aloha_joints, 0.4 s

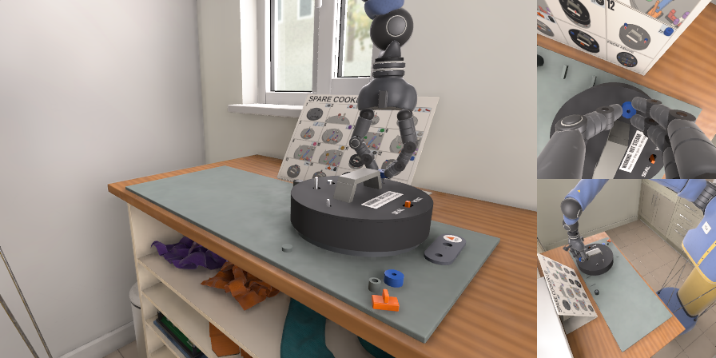R joints 111 28 -123 87 -68 18 -158, 877 -205 114, 1 -1 -100, 58 -81 2, 13, tips 0 -18 177, 15 18 178, -15 18 178. Torso joints 716. Base. Camera 362 -701 278, 43 86 -27, 89 -45 -1
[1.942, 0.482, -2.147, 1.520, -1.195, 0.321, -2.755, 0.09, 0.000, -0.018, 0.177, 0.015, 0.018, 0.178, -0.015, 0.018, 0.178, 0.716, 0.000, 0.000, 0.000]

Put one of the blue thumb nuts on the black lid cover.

[1.937, 0.484, -2.148, 1.523, -1.190, 0.315, -2.754, 0.00, 0.000, -0.013, 0.175, 0.015, 0.014, 0.177, -0.015, 0.013, 0.176, 0.716, 0.000, 0.000, 0.000]
